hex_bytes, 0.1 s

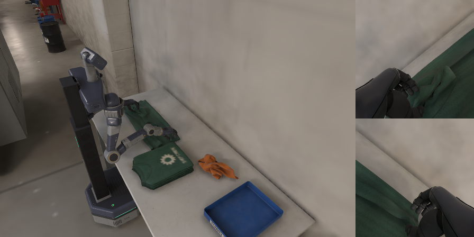R -59 1197 1412, 31 93 18, 80 -36 48, 30, tips 15 24 124, 21 70 125, 4 69 125, -12 70 121, -28 72 109. L -383 1189 1777, 37 91 20, -80 42 -42, 30, tips 15 -25 125, 21 -69 125, 4 -69 126, -12 -70 121, -28 -72 110. Base. Camera 1231, 0 59 81, 100 1 0

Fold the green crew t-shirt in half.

8007E27EC82A80A802A2E8008008008008008008008008008008008008008008008068197F47C67F67F8A1A800800800800800800800800800800800800800800800800800800
